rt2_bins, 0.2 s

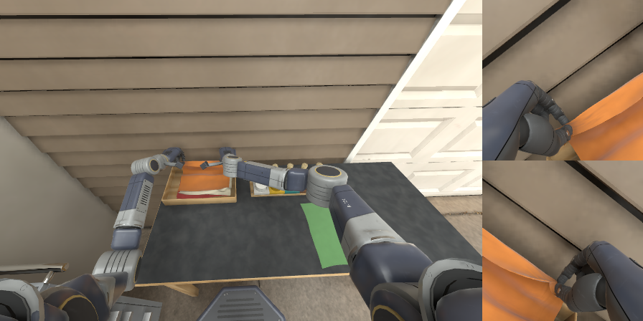R 677 66 86, 33 13 -94, 93 10 34, 0, tips 15 48 122, 15 61 125, 7 45 63, -10 43 56, -22 42 51. L 675 264 94, 32 -13 -94, -94 10 -34, 0, tips 16 -43 122, 16 -58 124, 7 -45 63, -10 -43 56, -22 -42 51. Base. Camera 116 -2 672, 69 -3 -72, -4 -100 0

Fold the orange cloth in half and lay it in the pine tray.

0 128 128 122 128 128 128 255 128 128 128 128 128 128 128 128 128 128 128 128 128 128 128 128 128 122 128 128 128 255 128 128 128 128 128 128 128 128 128 128 128 128 128 128 128 128 128 128
